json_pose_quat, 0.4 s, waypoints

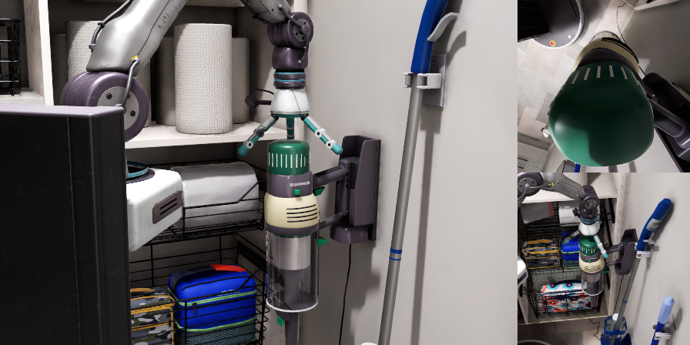R 341 -226 462, 2 -2 -100, 65 -76 2, 119, tips 0 -98 103, 87 50 101, -87 50 101. Camera -744 -443 658, 95 24 -20, 25 -97 1
{"arm": {"position": [0.341, -0.226, 0.462], "rotation": [0.010, 0.938, 0.345, 0.006], "gripper": 0.119, "thumb": [0.000, -0.098, 0.103], "index": [0.087, 0.050, 0.101], "middle": [-0.087, 0.050, 0.101]}}

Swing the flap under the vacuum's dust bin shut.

{"arm": {"position": [0.346, -0.204, 0.492], "thumb": [0.000, -0.101, 0.099], "index": [0.089, 0.051, 0.098], "middle": [-0.089, 0.051, 0.098]}}
